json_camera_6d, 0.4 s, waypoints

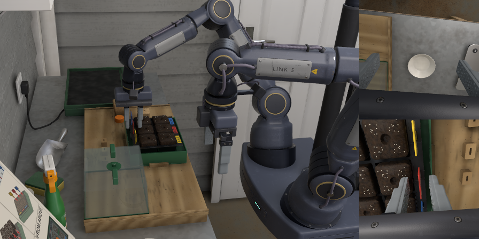R -147 13 1414, -4 88 48, -98 6 -19, 28. L 80 75 989, -4 88 48, 20 47 -86, 110. Camera 822, 4 -88 -48
{"right": {"position": [-0.147, 0.013, 1.414], "rotation": [0.195, 0.475, -0.858, -0.980, 0.057, -0.191], "gripper": 0.028}, "left": {"position": [0.080, 0.075, 0.989], "rotation": [0.979, -0.064, 0.193, 0.200, 0.473, -0.858], "gripper": 0.110}}

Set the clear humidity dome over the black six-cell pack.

{"right": {"position": [-0.148, 0.008, 1.411], "rotation": [0.194, 0.475, -0.858, -0.980, 0.057, -0.191], "gripper": 0.028}, "left": {"position": [0.080, 0.075, 0.989], "rotation": [0.979, -0.063, 0.193, 0.200, 0.473, -0.858], "gripper": 0.110}}
